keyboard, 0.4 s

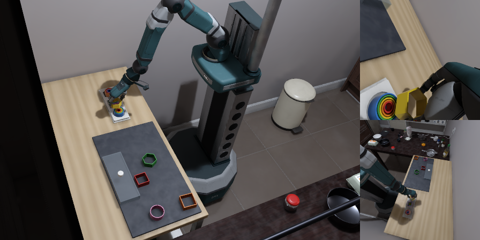R -161 1396 1376, -16 97 19, -77 0 -63, 31, tips 14 16 125, 15 79 126, 7 44 69. Base. Camera 2287, 9 73 67, 99 -12 0

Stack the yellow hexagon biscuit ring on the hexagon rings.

> a35 f5 w96 e11 x15
